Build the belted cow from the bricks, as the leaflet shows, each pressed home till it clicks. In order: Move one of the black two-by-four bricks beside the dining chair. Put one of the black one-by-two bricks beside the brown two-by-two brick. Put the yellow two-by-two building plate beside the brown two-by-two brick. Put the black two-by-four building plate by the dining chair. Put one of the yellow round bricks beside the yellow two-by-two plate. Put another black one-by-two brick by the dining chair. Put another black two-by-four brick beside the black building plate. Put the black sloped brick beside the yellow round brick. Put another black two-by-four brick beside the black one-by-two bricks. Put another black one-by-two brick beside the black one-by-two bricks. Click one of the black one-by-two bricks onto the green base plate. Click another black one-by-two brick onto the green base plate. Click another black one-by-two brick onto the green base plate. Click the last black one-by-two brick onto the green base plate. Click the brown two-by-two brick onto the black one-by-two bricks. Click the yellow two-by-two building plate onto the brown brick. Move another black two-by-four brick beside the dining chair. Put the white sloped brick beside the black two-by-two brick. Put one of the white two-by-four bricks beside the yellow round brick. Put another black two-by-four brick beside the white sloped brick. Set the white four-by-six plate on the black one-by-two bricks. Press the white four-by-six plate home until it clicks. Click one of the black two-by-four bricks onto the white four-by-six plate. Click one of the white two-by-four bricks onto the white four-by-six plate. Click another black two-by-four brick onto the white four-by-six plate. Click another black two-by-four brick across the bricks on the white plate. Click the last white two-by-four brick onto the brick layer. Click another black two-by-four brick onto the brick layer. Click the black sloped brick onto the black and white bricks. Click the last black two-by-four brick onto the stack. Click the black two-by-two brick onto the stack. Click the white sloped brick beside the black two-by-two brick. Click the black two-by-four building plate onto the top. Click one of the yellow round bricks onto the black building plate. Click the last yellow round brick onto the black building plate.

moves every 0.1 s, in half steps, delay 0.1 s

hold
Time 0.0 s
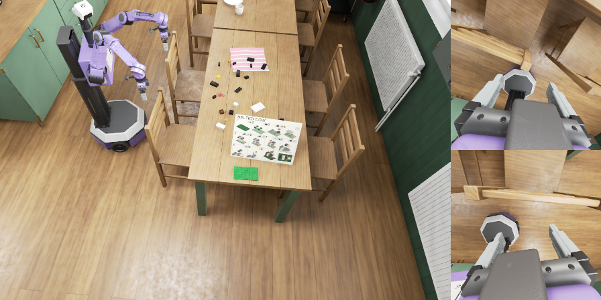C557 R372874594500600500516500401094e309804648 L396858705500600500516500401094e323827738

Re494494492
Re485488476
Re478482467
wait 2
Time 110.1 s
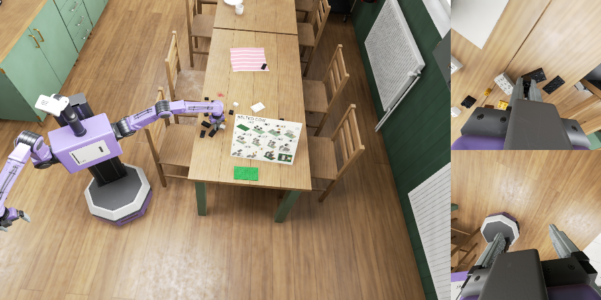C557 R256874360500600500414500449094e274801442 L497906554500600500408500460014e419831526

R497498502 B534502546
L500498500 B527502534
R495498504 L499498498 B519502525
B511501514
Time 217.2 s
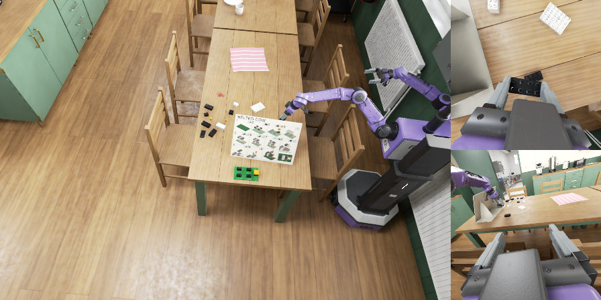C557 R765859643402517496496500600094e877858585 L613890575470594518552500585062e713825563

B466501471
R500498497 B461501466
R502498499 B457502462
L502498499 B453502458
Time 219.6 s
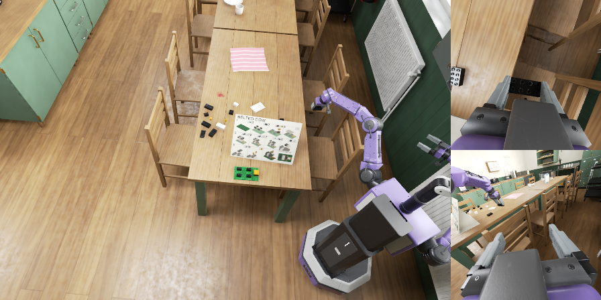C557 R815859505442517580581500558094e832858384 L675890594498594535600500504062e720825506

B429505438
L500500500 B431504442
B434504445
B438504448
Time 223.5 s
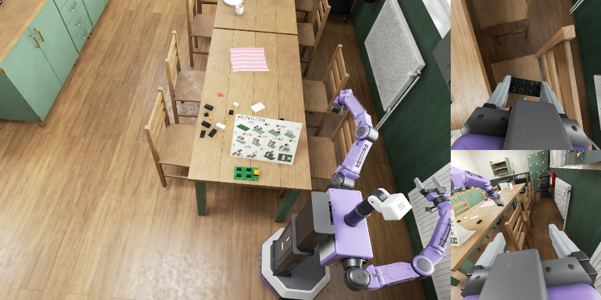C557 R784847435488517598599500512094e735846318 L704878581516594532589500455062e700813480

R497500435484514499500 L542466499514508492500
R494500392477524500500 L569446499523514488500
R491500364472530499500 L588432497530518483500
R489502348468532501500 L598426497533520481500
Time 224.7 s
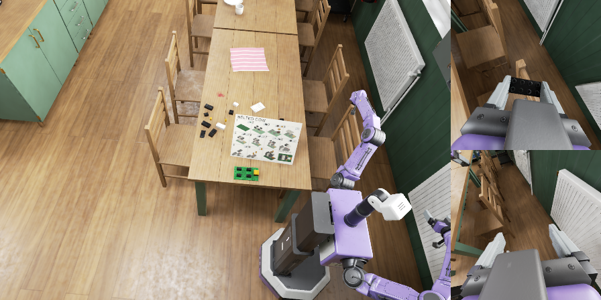C557 R780848376526558577595500468094e706808272 L730858580540575552579500439062e701803469

R487500338466534515500
R487500352469532515500e419470468
R489500374472528513500
R493500413
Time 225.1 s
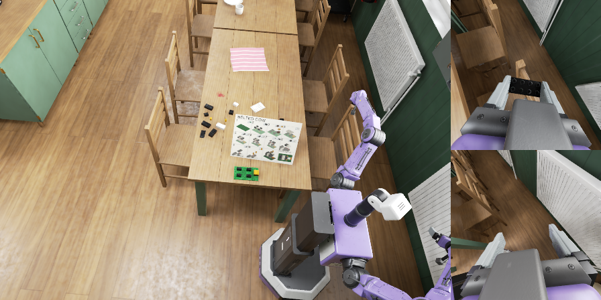C557 R778848352534571561588501452094e693803266 L730858580540575552579500439062e701803469

R497500452489510506500
hold
hold
hold
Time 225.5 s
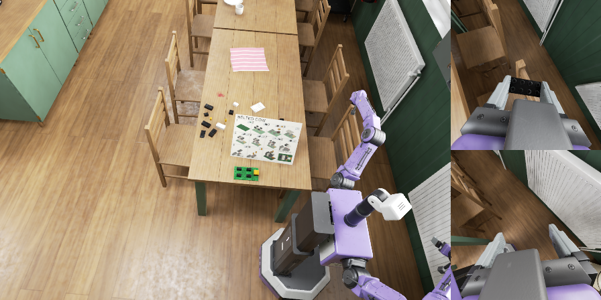C557 R777848344535576555584500446094e690802265 L730858580540575552579500439062e701803469

hold
hold
hold
hold
L498500501
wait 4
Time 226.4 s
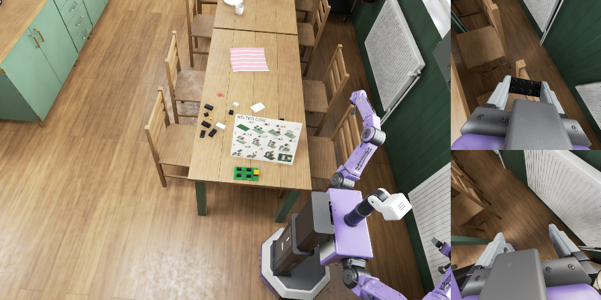C557 R777848344535576555584500446094e690802265 L730858580540575552579500439062e701803469

B498500499
B491500495
B480500489
B468501482
R492494499 B458501477
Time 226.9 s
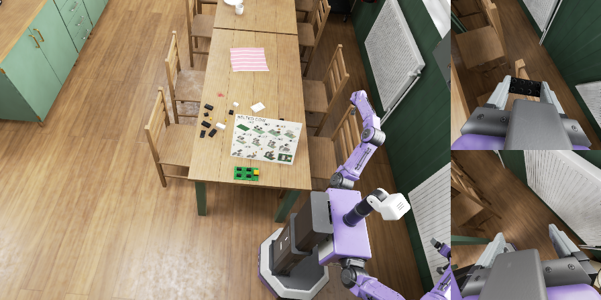C557 R774849343535576554584501445094e685802265 L731858580540575552578500438062e699803469

L496496498 B449501473
R496498498 B442501470
B436502464
B432502461
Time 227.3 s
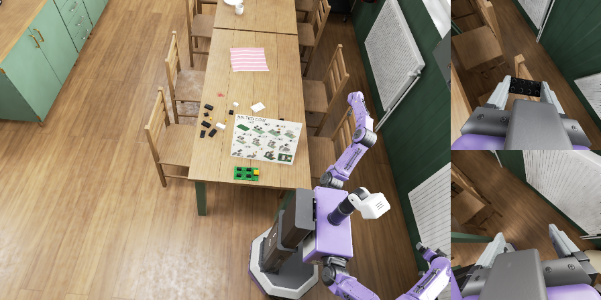C557 R751848336539576551579500439094e658802264 L726858575544575549574500432062e687803467

L499498498 B429503460
B428503460
B429503460
B432502464
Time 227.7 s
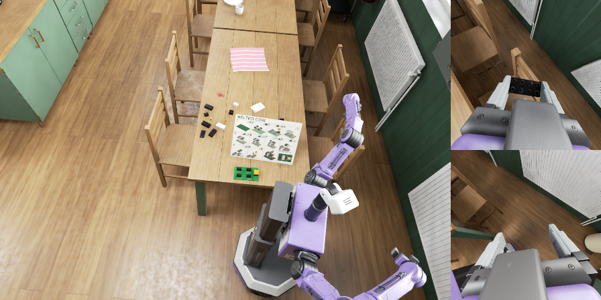C557 R718848327545576547572500430094e617802268 L721858568550575543565500424062e670803465

B436502466
B442502468
B449502471
B458501477
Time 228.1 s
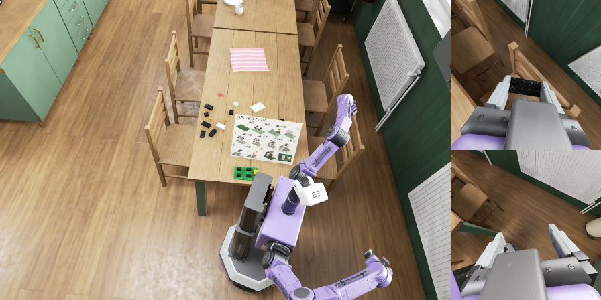C557 R684848324550576541563500423094e573802276 L714858563555575537556500417062e650803466

L503502500 B468501484
R506502501 L501502502 B479500489
B490500495
B496500502
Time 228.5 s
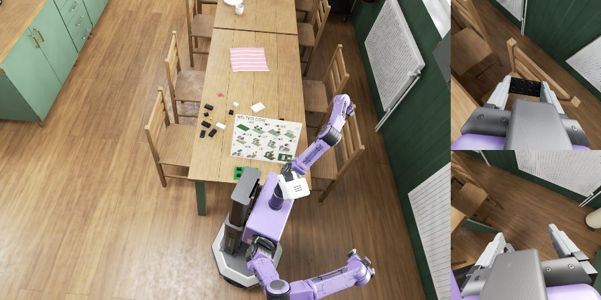C557 R670848324552576539560500420094e562802280 L710858561556575535553500415062e644803467

B496500510
B491500520
L494500505 B486500532
R495496506 B481500543
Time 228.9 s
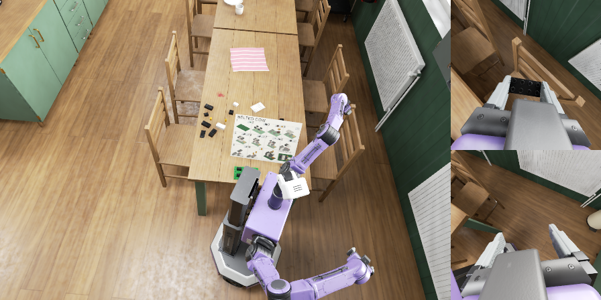C557 R671849329550576541563501422094e564802282 L702858567554575537556501417062e637803473

L494500505 B478499553
L497500502 B475499561
B472498568
R498498501 L497498502 B468498574
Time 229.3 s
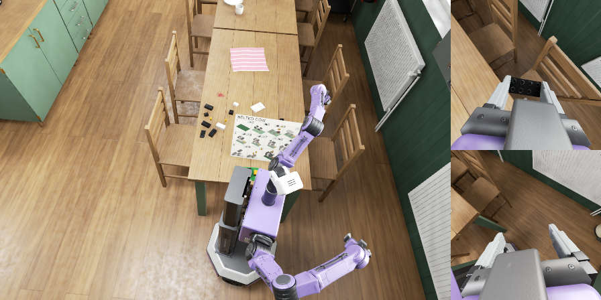C557 R671848347545576547572500431094e570802286 L670858587549575543566500425062e620803484

L494498502 B466498580
B464497584
R500498500 B464497587
B463497588
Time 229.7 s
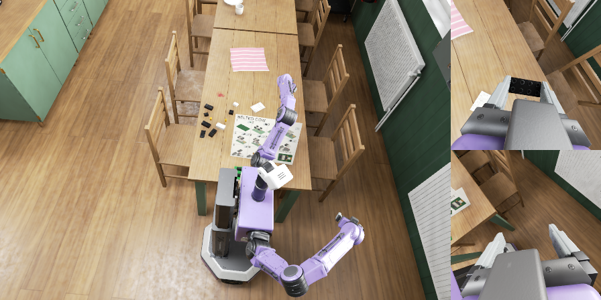C557 R665848376534576555585500448094e579802294 L613858611539575553580500441062e586803499

L499498498 B463497587
B463497587
R499500498 B464497584
B466497579
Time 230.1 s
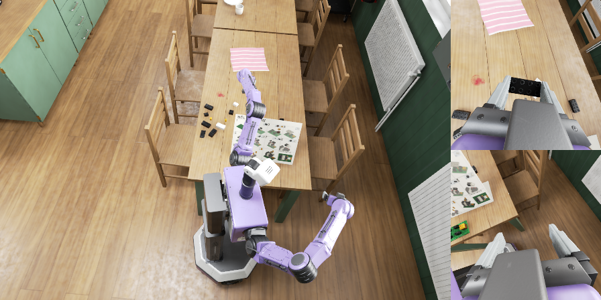C557 R649848410517576562596500473094e590802310 L534858621523575562594500465062e534803506

L502498499 B468497574
B471498567
L504498499 B474498558
R502500496 B478498551
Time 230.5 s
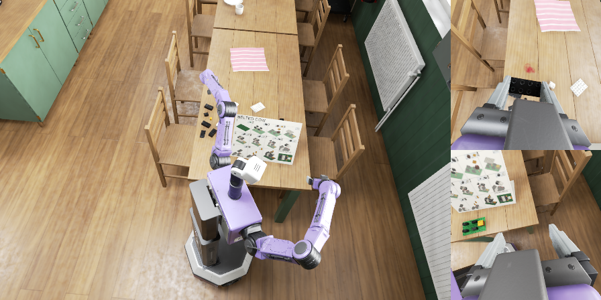C557 R633848430505576564600500492094e593802319 L481858616511575565599500483062e507803504

B481498543
L504500499 B485499533
L506500501 B490499522
R503500498 B495499513
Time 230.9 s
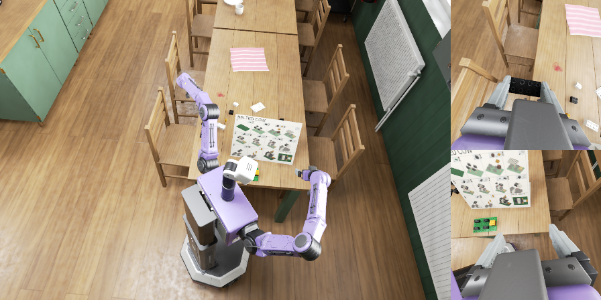C557 R619848442497576565600500505094e595802327 L443858606503575566600500496062e484803498

R506502498 L508498501 B501499506
B510499505
L504500502 B523499509
B537500516
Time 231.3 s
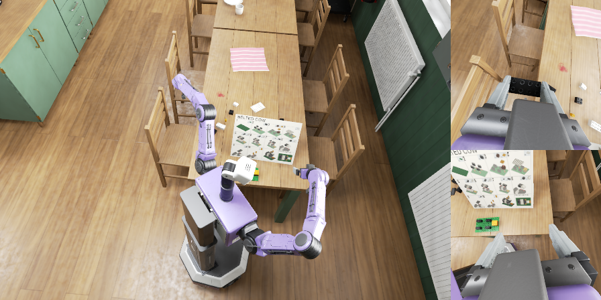C557 R620848443496576565600500507094e598802329 L442858606502575566600500498062e486803500

B549500522
R505504506 L504504505 B558501525
L501502502 B564501526
B568502528
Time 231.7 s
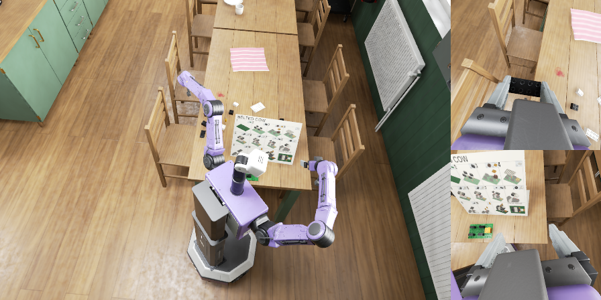C557 R632848458493576564599500511094e614802342 L448858613499575566600500502062e495803508

B568502527
B565502525
B558502522
B550501519
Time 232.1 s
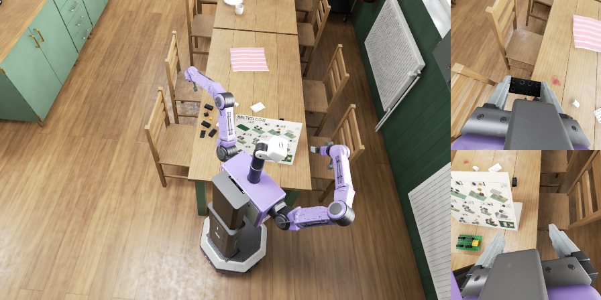C557 R650848483488576564598500518094e639802365 L455858624494575566600500509062e509803522

L499498498 B539501515
B527501510
B513501505
hold
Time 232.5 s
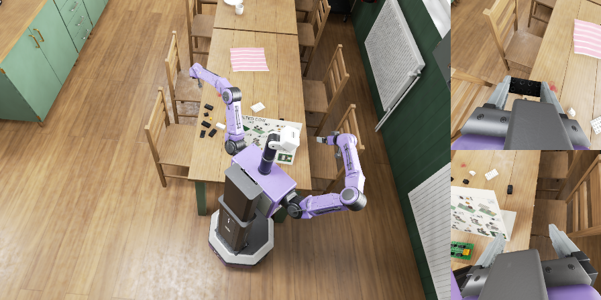C557 R660848500485576563597500523094e656802382 L459858631490575565599500514062e517803532

R495496494
hold
hold
hold
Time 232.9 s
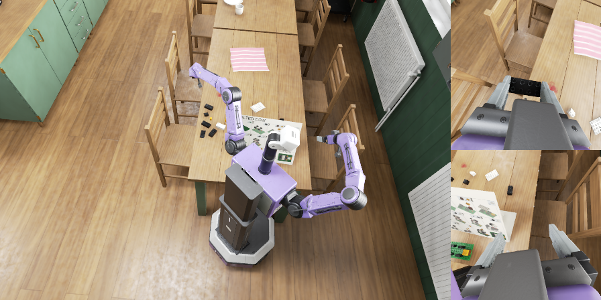C557 R659848499485576563597500523094e655802381 L458858631491575565599500514062e517803532

L500500500
hold
hold
hold
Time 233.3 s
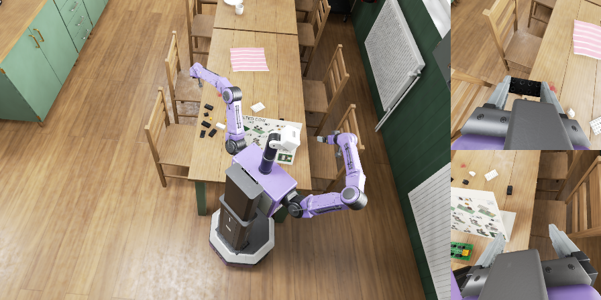C557 R660848499485576563597500522094e655802381 L459858631491575565599500514062e518803532

hold
R500496500 L500496500
R500484500e500486500 L500484500e500486500
R500468500e500468500 L500468500e500468500
R500454500e500452500 L500454500e500452500
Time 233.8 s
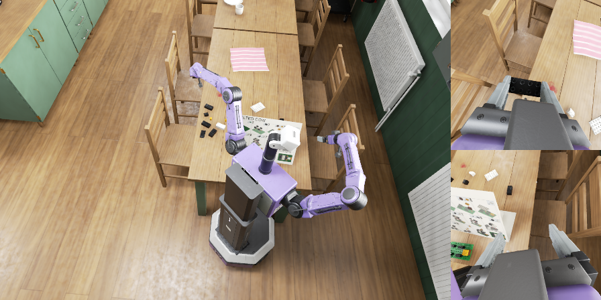C557 R660848499485576563597500522094e655802381 L459858631491575565599500514062e518802532

R500452500e500448500 L500452500e500448500
R499462498e500460500 L499462498e500460500
hold
hold
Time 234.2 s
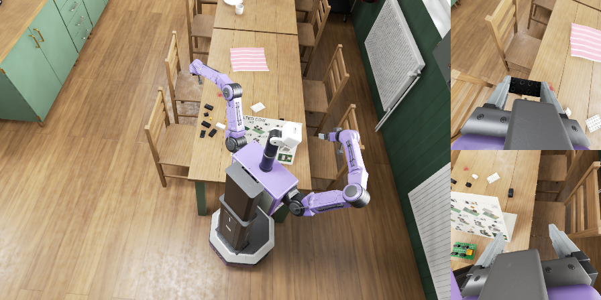C557 R660841499485576563597500522094e655794381 L459851631491575565599500514062e517795532

hold
hold
hold
L503502500500502500500
L515524496500508500500
